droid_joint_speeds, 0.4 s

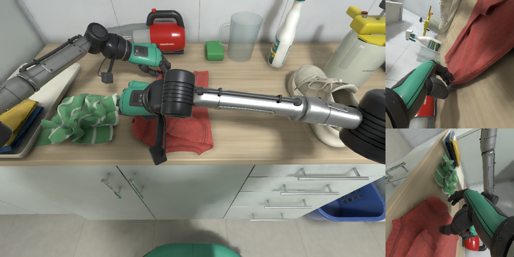R joints 75 22 -83 112 35 -58 6, 458 126 932, 54 -2 -84, 16 98 8, 70, tips 15 4 125, 24 90 126, 6 86 125, -10 40 66, -21 39 60. L joints 73 32 -65 58 111 -53 -90, 671 114 898, 42 -19 -89, 0 98 -21, 1, tips 16 -41 122, 23 -57 125, 6 -56 124, -10 -42 56, -22 -41 51. Torso joints 250. Base. Head 0 46. Camera 130 0 1295, 61 0 -80, 0 -100 0

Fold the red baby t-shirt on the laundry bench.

[0.05, -0.20, -0.06, -0.18, 0.04, 0.07, -0.08, 0.41, 0.000, 0.011, 0.000, 0.000, -0.016, 0.000, 0.000, -0.010, 0.000, 0.000, 0.000, 0.000, 0.000, 0.000, 0.000, 0.00, 0.00, 0.00, 0.00, 0.00, 0.00, 0.00, 0.99, 0.000, -0.002, -0.001, 0.000, 0.000, 0.000, 0.000, 0.003, 0.002, 0.000, -0.002, -0.002, 0.000, 0.000, 0.000, 0.000, 0.000, 0.000, 0.000, 0.00, 0.00]
